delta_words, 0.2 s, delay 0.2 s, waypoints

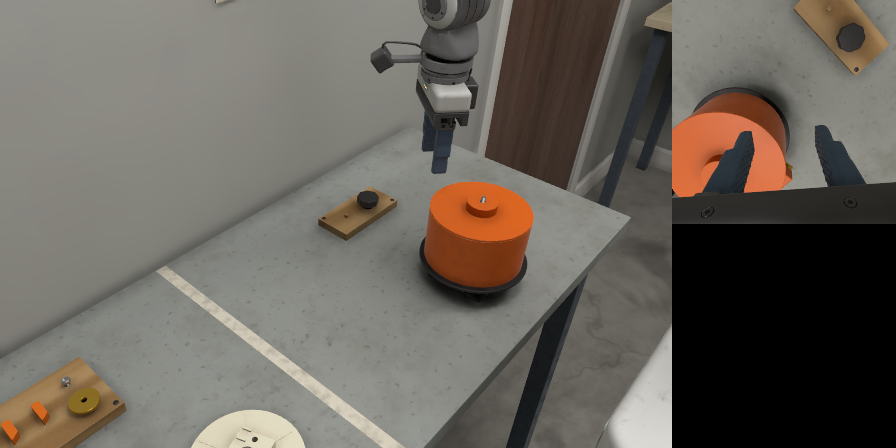R 149 458 780, 0 100 0, -11 0 99, 52. Base. Camera 632, 1 60 80, 100 -1 0

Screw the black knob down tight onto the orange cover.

R left 66 down 50 away 71 tipaway 1 ccw 40 B500500500
